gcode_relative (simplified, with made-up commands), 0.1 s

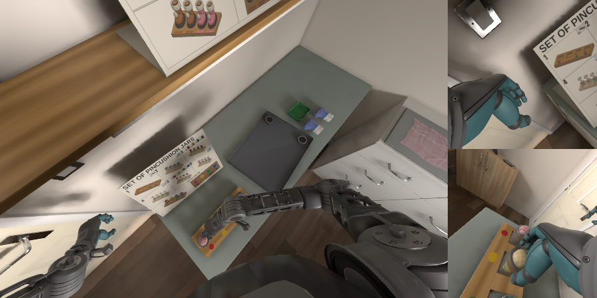R 150 41 89, 0 0 -100, -31 95 0, 65, tips 15 7 124, 24 87 126, 6 87 126, -10 41 66. L 296 428 209, 0 2 -100, -96 -28 -1, 29, tips 15 -25 124, 24 -69 125, 6 -69 126, -10 -40 66. Base. Head -19 69. Camera 213 -18 872, 34 -12 -93, -33 -94 0

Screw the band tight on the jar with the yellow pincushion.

T2 G91 G1 X0.0 Y0.0 Z0.0 A0.0 B0.0 C0.0 S29.4
